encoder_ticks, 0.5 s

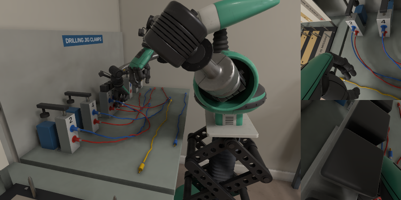R joints 107 17 -111 73 -90 91 -28, 577 -94 909, 12 27 -96, -9 -96 -28, 7, tips 14 34 125, 27 58 127, 7 55 127, -10 42 57, -22 41 51. L joints 145 53 -102 131 -71 100 -62, 343 142 1126, -15 -23 -96, -69 -67 27, 25, tips 15 -27 124, 24 -66 125, 6 -67 125, -10 -40 66, -22 -39 60. Torso joints 245. Base. Camera 138 804 1310, 24 -91 -35, -97 -25 0
3261,2243,782,2881,1023,3082,1728,7,14,34,125,27,58,127,7,55,127,-10,42,57,-22,41,51,3702,2655,886,3534,1235,3188,1347,25,15,-27,124,24,-66,125,6,-67,125,-10,-40,66,-22,-39,60,245,0,0,2048

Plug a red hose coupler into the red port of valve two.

3263,2243,782,2880,1023,3084,1726,27,15,26,124,24,68,125,6,68,125,-10,41,63,-21,39,59,3702,2654,885,3533,1234,3187,1346,24,15,-27,124,24,-67,125,6,-67,125,-10,-40,66,-22,-39,60,245,0,0,2048
